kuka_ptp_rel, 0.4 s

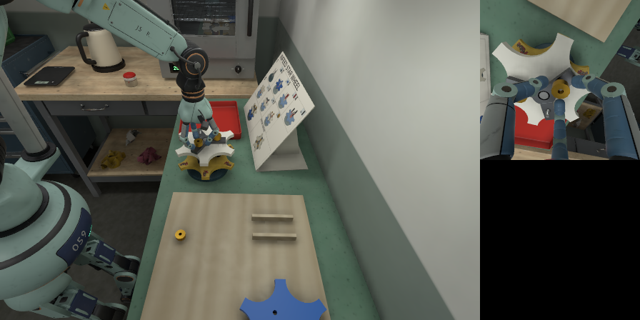R joints -29 23 103 -4 51 -143, 422 234 147, 0 -1 -100, -100 10 0, 39, tips 0 -28 147, 24 13 146, -24 13 147. Torso joints 315. Base. Camera 539 -347 631, 2 72 -70, 100 0 3

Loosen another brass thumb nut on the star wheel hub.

PTP_REL {A1 0.09, A2 0.04, A3 -0.07, A4 0.21, A5 0.03, A6 51.09}
GRIP(39.5)
SET_index({index_x -0.2, index_y 0.8, index_z 1.0})
